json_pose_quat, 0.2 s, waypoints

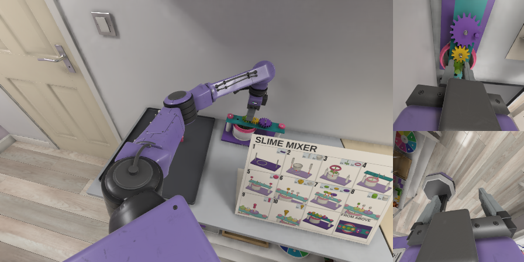R 347 -376 240, 0 0 -100, 0 -100 0, 94. L 608 437 133, 0 0 -100, -76 -65 0, 23. Base. Head 58 46. Camera 93 68 647, 37 59 -72, 85 -53 0
{"right": {"position": [0.347, -0.376, 0.240], "rotation": [0.000, 1.000, 0.000, 0.000], "gripper": 0.094}, "left": {"position": [0.608, 0.437, 0.133], "rotation": [0.001, 0.909, -0.418, 0.001], "gripper": 0.023}, "base": [0.000, 0.000, 0.000], "head": [1.013, 0.808]}

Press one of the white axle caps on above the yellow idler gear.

{"left": {"position": [0.596, 0.447, 0.159], "rotation": [-0.004, 0.919, -0.394, 0.001]}, "head": [1.011, 0.808]}
